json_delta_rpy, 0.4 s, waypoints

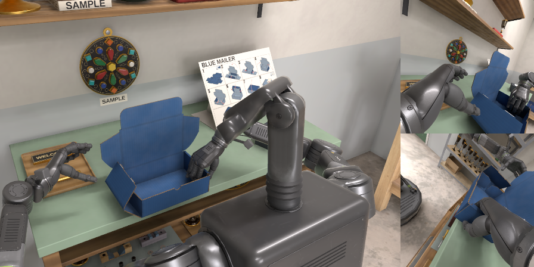R 506 -116 818, -1 9 -100, -9 99 9, 3, tips 16 45 121, 19 63 124, 4 63 124, -12 62 120, -28 87 110. L 590 227 957, 5 -92 -39, -86 16 -48, 92, tips 15 7 124, 21 -100 125, 3 -100 125, -13 -100 122, -28 -97 106. Base. Camera -300 414 1569, 73 -46 -51, -51 -86 4

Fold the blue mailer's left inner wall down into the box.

{"right": {"position": {"x": 0.0, "y": -1.0, "z": -8.8}, "rotation": {"roll": -0.7, "pitch": 0.1, "yaw": -0.4}, "grip": 0.00, "thumb": {"thumb_x": 0.0, "thumb_y": 25.1, "thumb_z": -13.9}, "index": {"index_x": 0.7, "index_y": -22.5, "index_z": -9.6}, "middle": {"middle_x": 0.6, "middle_y": -7.5, "middle_z": -2.7}, "ring": {"ring_x": 0.9, "ring_y": -6.5, "ring_z": -2.3}, "little": {"little_x": -0.2, "little_y": 1.5, "little_z": -0.5}}, "left": {"position": {"x": -13.4, "y": 2.9, "z": -8.0}, "rotation": {"roll": 7.6, "pitch": -19.5, "yaw": -8.4}, "thumb": {"thumb_x": 0.1, "thumb_y": -0.8, "thumb_z": -0.1}, "index": {"index_x": -0.1, "index_y": 0.0, "index_z": 0.0}, "middle": {"middle_x": 0.0, "middle_y": -0.2, "middle_z": 0.0}, "ring": {"ring_x": 0.0, "ring_y": -0.2, "ring_z": 0.0}, "little": {"little_x": -0.7, "little_y": -2.2, "little_z": -1.1}}, "base": {"forward": 0.0, "left": -0.3, "turn_left": 0.0}}
